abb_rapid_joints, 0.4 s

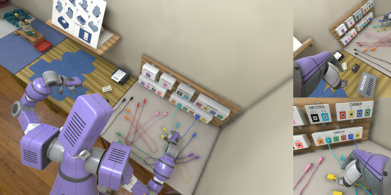R joints 6 37 37 115 51 -58 46, 439 -451 53, 44 44 -78, 71 -71 0, 16, tips 15 25 124, 15 69 125, 6 44 74, -10 40 66. L joints 84 59 -22 122 82 -94 15, 459 219 263, 0 -1 -100, -82 57 0, 15, tips 15 -25 124, 15 -68 125, 6 -43 75, -10 -40 67. Torso joints 387. Base. Camera -33 -281 1251, 51 5 -86, 27 -96 10
T_ROB_R: MoveAbsJ [6.4,37.1,37.3,114.6,51.4,-57.9,46.3], vmax, fine, tool0;
T_ROB_R: g_MoveTo 15.8;
T_ROB_R: Set_thumb [14.9,25.3,124.3];
T_ROB_R: Set_index [15.1,68.6,125.5];
T_ROB_R: Set_middle [6.3,43.5,74.0];
T_ROB_R: Set_ring [-9.9,40.3,65.8];
T_ROB_L: MoveAbsJ [83.8,58.6,-21.7,122.3,82.3,-94.2,14.7], vmax, fine, tool0;
T_ROB_L: g_MoveTo 15.4;
T_ROB_L: Set_thumb [15.0,-25.3,124.4];
T_ROB_L: Set_index [15.1,-68.0,125.3];
T_ROB_L: Set_middle [6.2,-43.3,74.6];
T_ROB_L: Set_ring [-10.0,-40.1,66.5];
Set_torso [387.4];
Set_base [0.0,0.0,0.0];

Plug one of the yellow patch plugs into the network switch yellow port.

T_ROB_R: MoveAbsJ [7.0,36.5,35.9,114.2,50.2,-57.2,46.5], vmax, fine, tool0;
T_ROB_R: g_MoveTo 15.9;
T_ROB_R: Set_thumb [14.9,25.4,124.3];
T_ROB_R: Set_index [14.9,68.2,125.4];
T_ROB_R: Set_middle [6.2,43.7,73.8];
T_ROB_R: Set_ring [-10.0,40.7,65.0];
T_ROB_L: g_MoveTo 15.7;
T_ROB_L: Set_thumb [15.2,-24.6,124.7];
T_ROB_L: Set_index [15.6,-68.3,125.8];
T_ROB_L: Set_middle [6.1,-43.1,74.5];
T_ROB_L: Set_ring [-10.0,-40.0,66.6];
Set_base [0.3,-0.1,0.0];
